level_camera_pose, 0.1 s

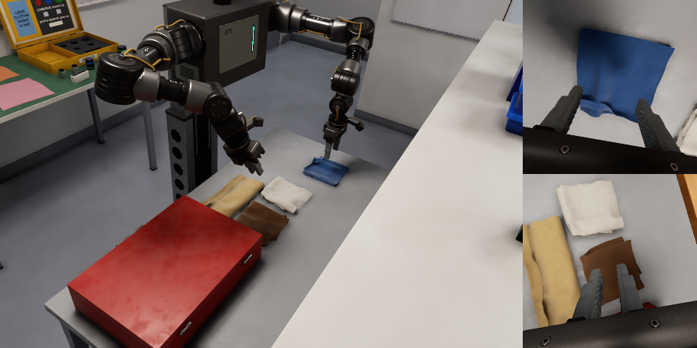R 32 730 987, 42 88 20, 78 -24 -58, 19. L 331 850 1300, 0 100 -1, -56 0 -83, 66. Base. Camera 941, 4 60 80, 100 -7 0
R508682497542588520578476442019 L583713575500600499444500417066 B500500500

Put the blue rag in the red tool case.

L583713575500600500441500419066
